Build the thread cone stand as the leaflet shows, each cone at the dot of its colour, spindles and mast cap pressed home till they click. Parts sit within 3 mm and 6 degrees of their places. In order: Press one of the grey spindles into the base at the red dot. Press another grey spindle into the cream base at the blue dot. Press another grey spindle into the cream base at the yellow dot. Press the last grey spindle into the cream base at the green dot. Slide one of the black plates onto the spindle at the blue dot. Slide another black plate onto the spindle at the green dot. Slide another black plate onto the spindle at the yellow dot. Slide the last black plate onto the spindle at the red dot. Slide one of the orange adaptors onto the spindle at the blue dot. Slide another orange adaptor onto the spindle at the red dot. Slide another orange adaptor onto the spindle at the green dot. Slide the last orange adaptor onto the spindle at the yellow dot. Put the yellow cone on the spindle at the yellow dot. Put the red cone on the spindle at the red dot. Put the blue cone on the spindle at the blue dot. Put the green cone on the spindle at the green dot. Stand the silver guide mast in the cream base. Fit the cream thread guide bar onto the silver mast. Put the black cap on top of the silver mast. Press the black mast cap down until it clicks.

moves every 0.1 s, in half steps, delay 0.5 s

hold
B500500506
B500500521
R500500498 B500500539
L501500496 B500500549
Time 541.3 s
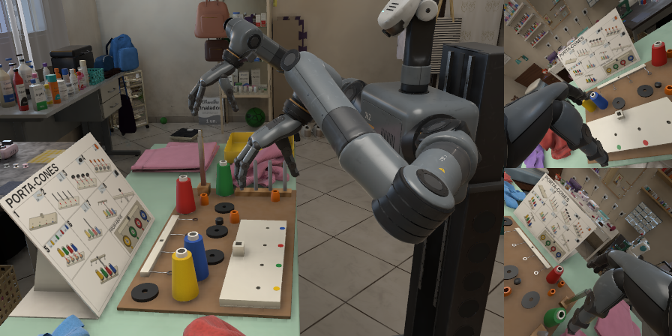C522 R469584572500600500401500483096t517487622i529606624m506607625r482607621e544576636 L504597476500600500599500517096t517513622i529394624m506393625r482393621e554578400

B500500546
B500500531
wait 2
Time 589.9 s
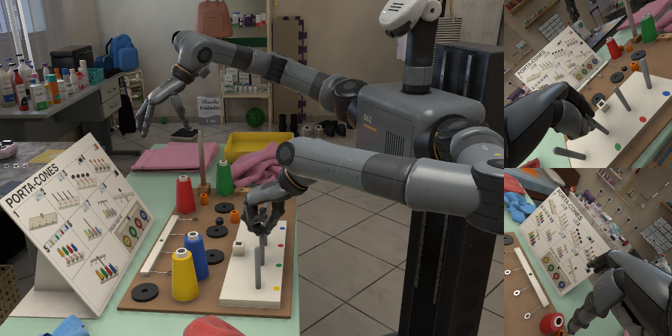C522 R438589543500600500405500469096t517487622i529606623m506607625r482607621e517565616 L501627472493600506594508466002t517462623i525442624m506445624r487458557e582572391

hold
hold
hold
L500510498t501486495i499509497m500507498r500500501
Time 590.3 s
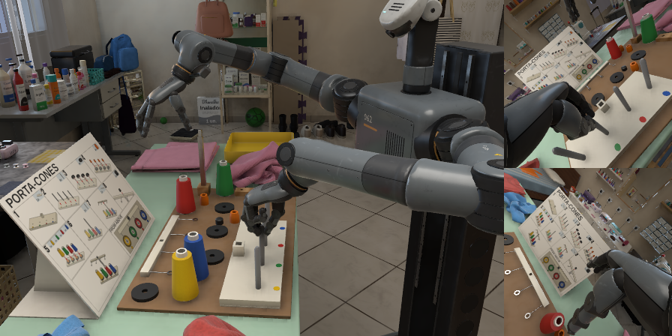C522 R438589543500600500405500469096t517487622i529606623m506607625r482607621e517565616 L501627472493600506594508466002t517462623i524442624m506444624r486457556e582572391

L500520498t503477490i499513494m500511495
L500528498t503474488i499515493m500512494
L502534498m500512494
L502536500t504473487i499513495m500513493
L502538500m500513494
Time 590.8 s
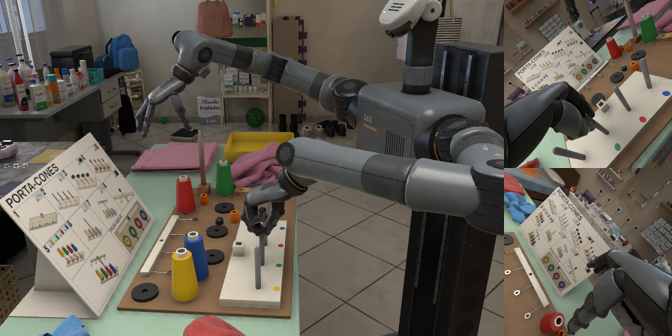C522 R438589543500600500405500469096t517487622i529606623m506607625r482607621e517565616 L501627472493600506594508466002t516462623i524442624m506444624r486457556e582572391

hold
hold
hold
L500526500t502487495i499508498m500507497
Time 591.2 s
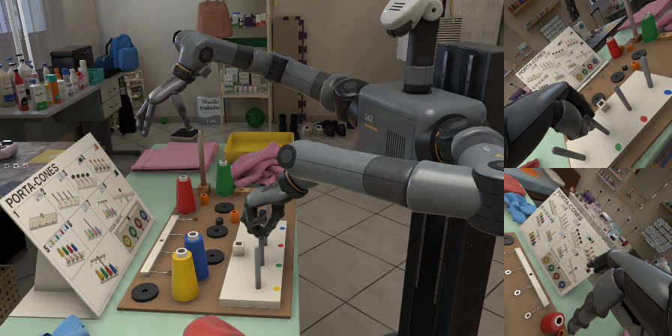C522 R439589543499600500405499469096t517487622i529606623m506607625r482607621e516565616 L501628472491599506593510466000t517460622i524442624m506445623r486457557e582573391

L500516500t500501500i500501500m500500501
L500508502i500500499m500499500
L500500502t500502500i500499500m500498500
L502498500t500501500i500498500m500497500
L502498502500500500500t500502500i500497500m500497500
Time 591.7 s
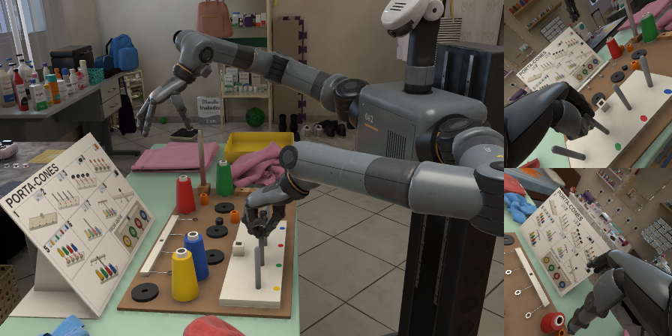C522 R439589543499600500405499469096t517487622i529606623m506607625r482607621e516565616 L501628472491599506593511466000t517459622i525442624m506445623r486457557e582573391

L500498502t500510501i501490500m500488501r500501503
L499494504t500516501i502483500m500480501r500501505
L497476506t500520501i502482500m500477500r500501505
L492458513498502500500t500519500i501484500m500483500r500501505
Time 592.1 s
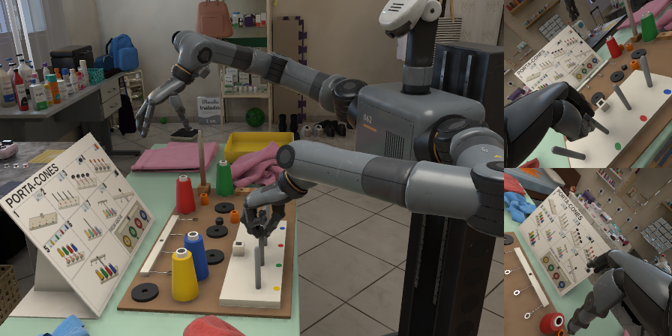C522 R438589543500600500405500469096t517487622i529606623m506607625r482607621e517565616 L501628472493600505594508466004t517462622i525440624m506444623r486457557e582573391

L477456533498502498500t500513500i501492500m500492500r500501504
L463466555498504498500i500498500r500501504
L450484573498506498500
L443502584498506498500
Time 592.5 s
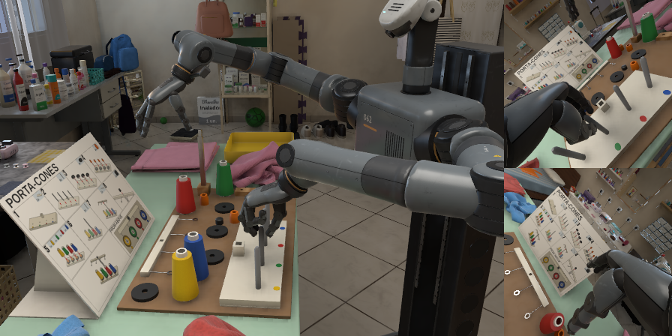C522 R438589543500600500405500469096t517487622i529606623m506607625r482607621e517565616 L501628472493600505594509466024t517471623i526430624m506432624r487458560e582573391

L442514588498506498500
L444518589496506497500
L444524587496506499500
L444530587498506500500
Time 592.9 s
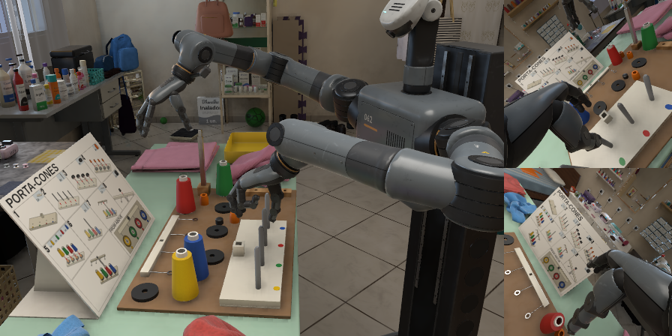C522 R438589543500600500405500469096t517487622i529606623m506607625r482607621e517565616 L497619479494600504593507464057t517489623i527415624m506416624r487459565e572571394

L448544579498506498500
L453558568498506500500
L469576546500506502500
L484588524500504500500
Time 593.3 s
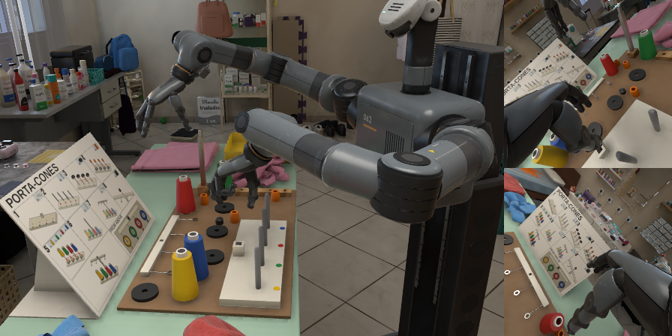C522 R438589543500600500405500469096t517487622i529606623m506607625r482607621e517565616 L483622500498600502591503459058t517490623i527416624m506416624r487459567e547575412

L493576507
L498554500
L500532500
L500514500
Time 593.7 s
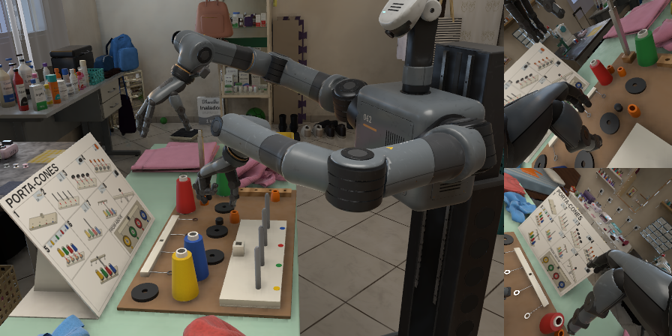C522 R438589543500600500405500469096t517487622i529606623m506607625r482607621e517565616 L472632516499600500589501454058t517490623i527416624m506416624r487459567e536581427

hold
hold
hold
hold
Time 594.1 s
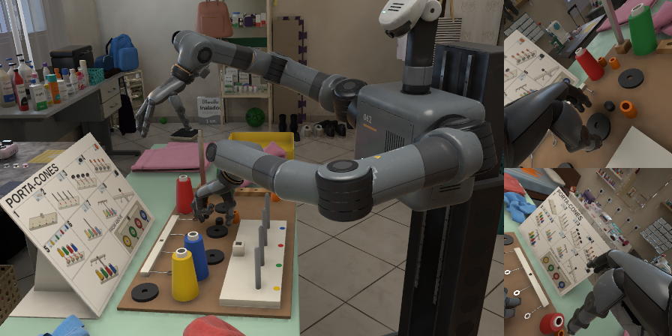C522 R438589543500600500405500469096t517487622i529606623m506607625r482607621e517565616 L471646518500600500588500453058t517490623i527416624m506416624r487459567e535586429

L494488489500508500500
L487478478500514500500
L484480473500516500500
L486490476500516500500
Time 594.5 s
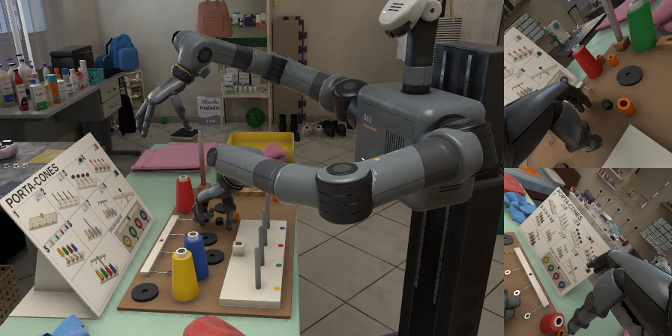C522 R438589543500600500405500469096t517487622i529606623m506607625r482607621e517565616 L471648518499600500588501453058t517490623i527416624m506416624r487459567e535587429

L492506487
L497520495500504500500
L500518500
L500510500
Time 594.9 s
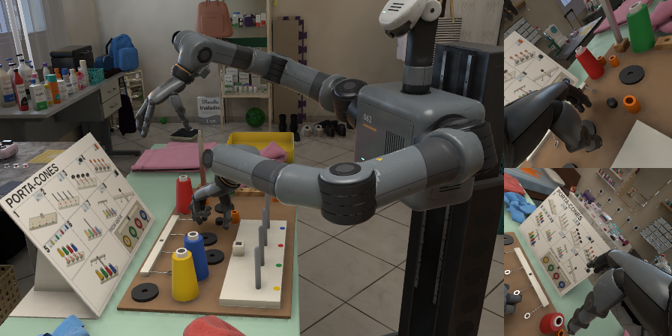C522 R438589543500600500405500469096t517487622i529606623m506607625r482607621e517565616 L469644514499600500584501446058t517490623i527416624m506416624r487459567e537587426

hold
hold
hold
L498490498500484500500
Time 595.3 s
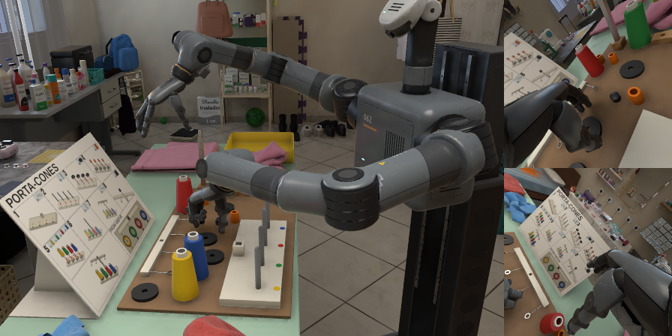C522 R438589543500600500405500469096t517487622i529606623m506607625r482607621e517565616 L467647513499600500582501442058t517490623i527416624m506416624r487459567e537589426

L495482493500468500500
L495482491500462500500
L495486491500460500500
L495486493500460502500
L495486495500462502500
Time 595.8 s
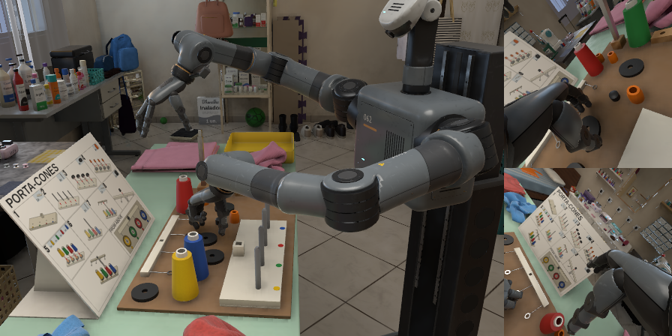C522 R438589543500600500405500469096t517487622i529606623m506607625r482607621e517565616 L467647513499600500582501442058t517490623i527416624m506416624r487459567e537589426

L495486493500462500500
L495488493500462500500
L495494491500462500500
L495504491500462500500
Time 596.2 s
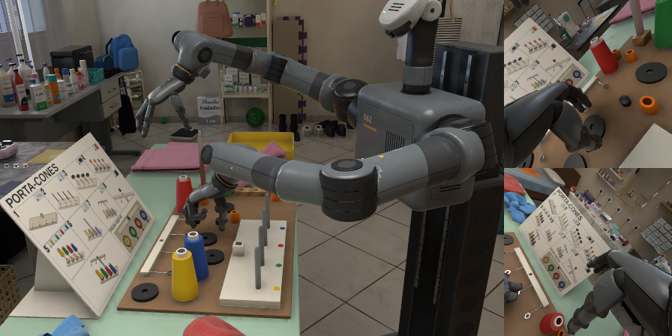C522 R438589543500600500405500469096t517487622i529606623m506607625r482607621e517565616 L466644511499600500595501469058t517490623i527416624m506416624r487459567e536583427

L495510493500462500500
L498518498498464500500
L500524500498474500500
L500524500500484500500
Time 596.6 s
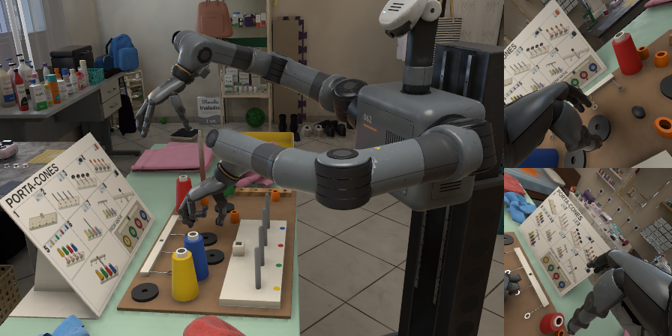C522 R438589543500600500405500469096t517487622i529606623m506607625r482607621e517565616 L465641509499600500600501494058t517490623i527416624m506416624r487459567e534580430

L502518500
L500510498
hold
L500502500
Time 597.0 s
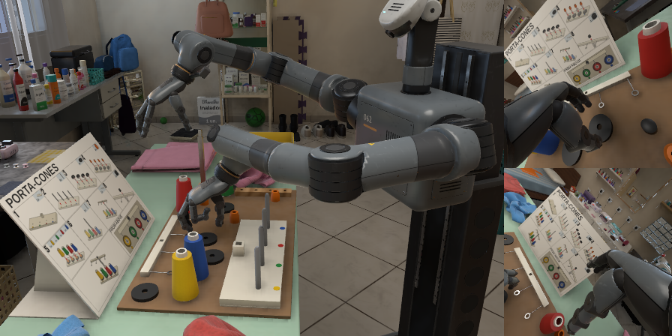C522 R438589543500600500405500469096t517487622i529606623m506607625r482607621e517565616 L464643508499600500597501523058t517490623i527416624m506416624r487459567e532580436

hold
hold
L502506500
L502514500
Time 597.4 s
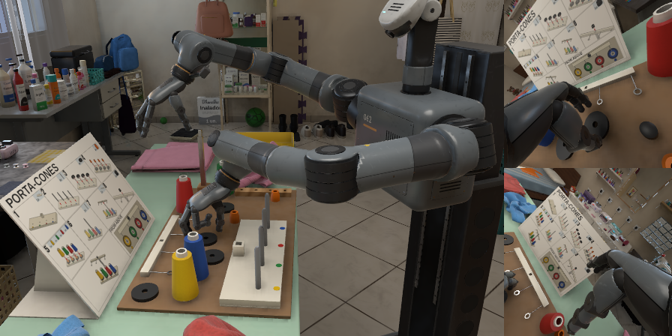C522 R438589543500600500405500469096t517487622i529606623m506607625r482607621e517565616 L464647508499600500595501530058t517490623i527416624m506416624r487459567e531582438

L502518502
L500516502
L500510500
L500504498
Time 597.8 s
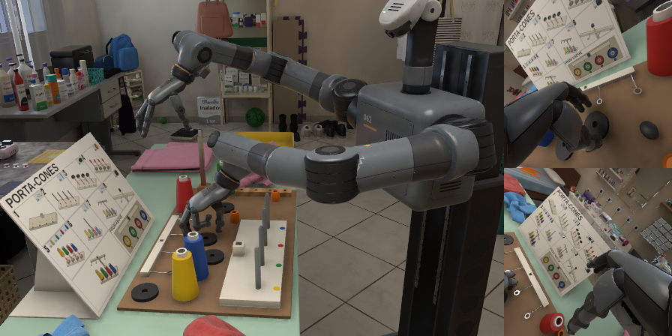C522 R438589543500600500405500469096t517487622i529606623m506607625r482607621e517565616 L464648508499600500595501530058t517490623i527416624m506416624r487459567e531582438

hold
hold
L500502500t500496500i500504500m500502500
Lt500493500i499506500m500505500
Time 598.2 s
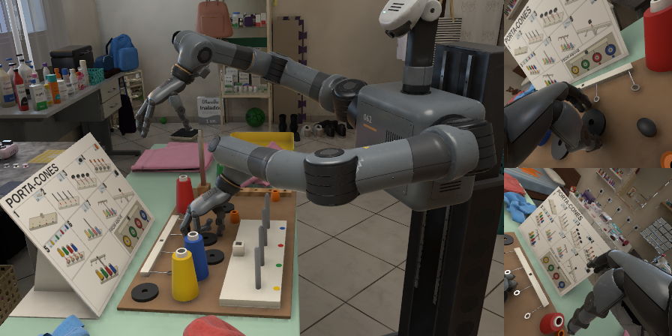C522 R438589543500600500405500469096t517487622i529606623m506607625r482607621e517565616 L464651508499600500596501529058t517490623i527416624m506416624r487459567e531584439

L500504500
Lt500499500i500500501m500505500
Lm500499500
Lt501495500i500502500m500501500r500500499
Lt501493500i500503499r500500497
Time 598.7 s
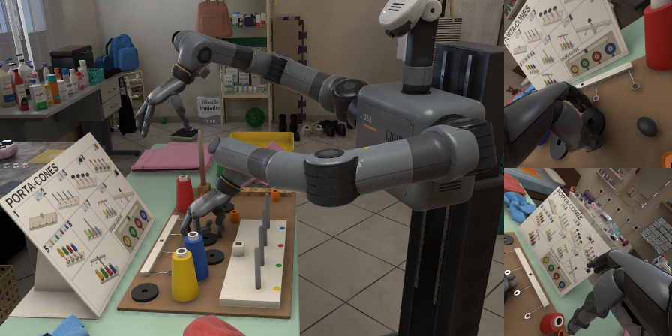C522 R438589543500600500405500469096t517487622i529606623m506607625r482607621e517565616 L464651508499600500596501530057t517490623i527417624m506416624r487459567e531584439

Lm500502500
L500500498m500502500r500500497
L506480499498508500500r500500497
L516456502500516500500i500503500r500500497
L531440507500526502500
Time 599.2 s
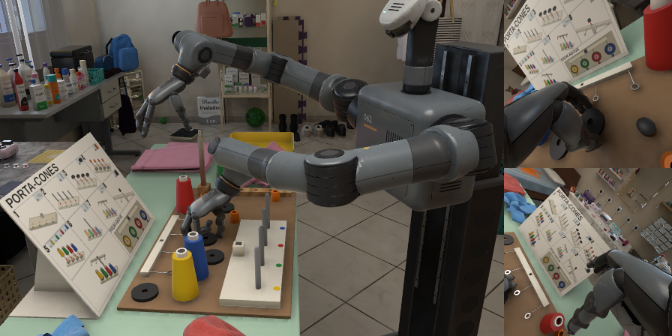C522 R438589543500600500405500469096t517487622i529606623m506607625r482607621e517565616 L464651508499600500596501530053t516489623i527420625m506420624r487459567e531584439

L544438507500534500500r500499498
L547446507500536500500e521480455
L547452507500536500500
L547456507500536498500
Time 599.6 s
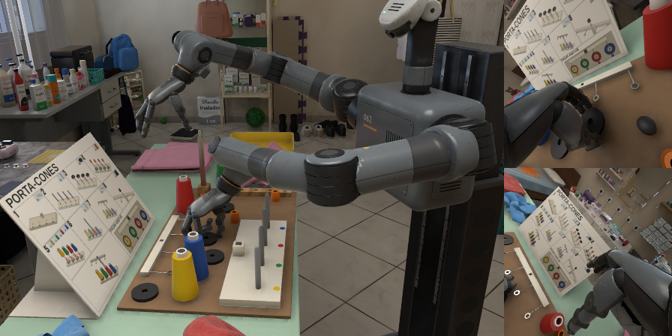C522 R438589543500600500405500469096t517487622i529606623m506607625r482607621e517565616 L465650508499600499596501527051t517488624i527420624m506420625r487459563e531583438

L545456507500536498500
L545458507500536500500
L547460507500536500500
L547460507500536498500
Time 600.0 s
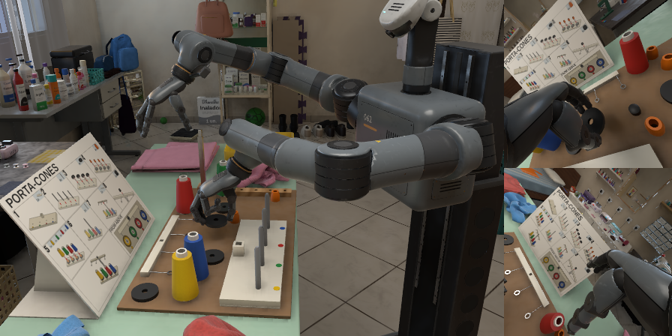C522 R438589543500600500405500469096t517487622i529606623m506607625r482607621e517565616 L473638510498600500600502505051t517488624i527420625m506420625r487459560e535577429

L547458507500536498500
L553458508500536498500
L557460509500536498500
L555470508500530498500
